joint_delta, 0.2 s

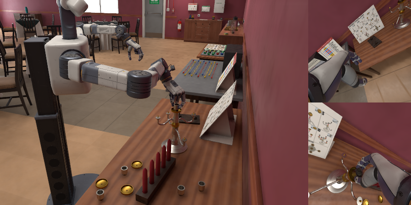R joints 84 40 -89 106 50 -103 111, 572 -207 261, 1 0 -100, 67 -74 0, 23, tips 13 27 124, 24 65 125, 6 65 125, -10 42 56, -22 41 51. L joints 39 104 -32 120 106 -54 -4, 430 400 374, 0 0 -100, -91 42 0, 55, tips 15 -12 125, 24 -82 125, 6 -82 126, -10 -40 66, -21 -39 59. Torso joints 722. Base. Camera 223 -1291 769, 19 90 -40, 98 -20 2

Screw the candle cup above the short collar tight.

R499494501491505493503485t505513497i499496499m500494498r499500499l501499501 L499500498500499503499501t500500500r500500500l500500499 B500500500
